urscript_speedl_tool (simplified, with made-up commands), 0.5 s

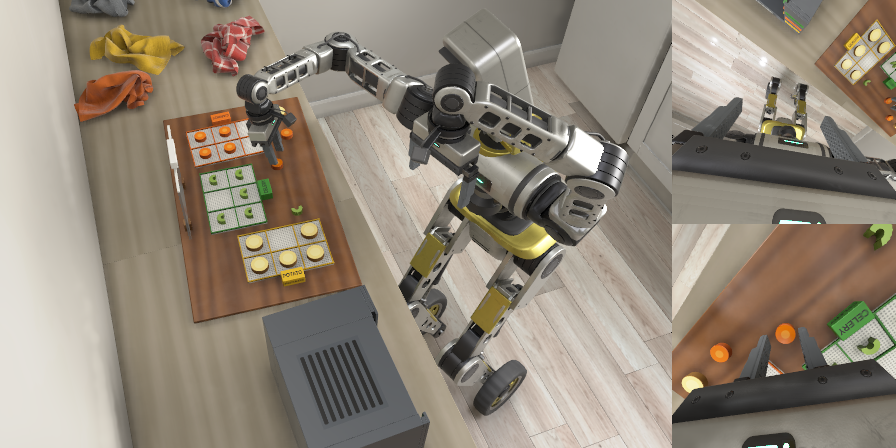R -162 1275 1267, 20 98 -6, -26 0 -97, 40. L 178 901 826, 0 100 0, -64 0 77, 110. Base. Camera 1330, 0 78 63, 100 0 0

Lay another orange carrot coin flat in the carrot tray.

right: speedl(in_tool([-0.005, -0.001, 0.024, 0.00, 0.00, 0.00]), a=5)
right: rq_move(162)
left: speedl(in_tool([0.000, 0.000, 0.000, 0.00, 0.00, 0.00]), a=5)
left: rq_move(0)
set_base([0.000, 0.000, 0.000])
